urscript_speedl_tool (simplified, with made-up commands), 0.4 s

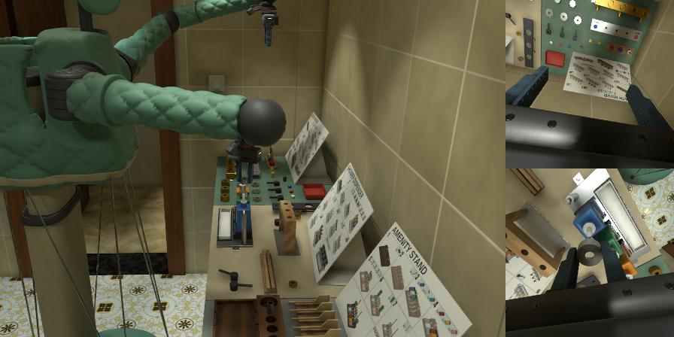R -23 599 1481, 0 100 0, -93 0 37, 32. L 70 170 2069, 0 100 0, -4 0 100, 110. Base. Camera 835, 0 35 94, 100 -1 0

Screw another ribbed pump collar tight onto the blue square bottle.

right: speedl(in_tool([0.010, 0.002, 0.073, 0.00, 0.00, 0.00]), a=5)
right: rq_move(255)
left: speedl(in_tool([0.001, 0.003, 0.001, 0.00, 0.00, 0.00]), a=5)
left: rq_move(0)
set_base([0.000, 0.000, 0.000])
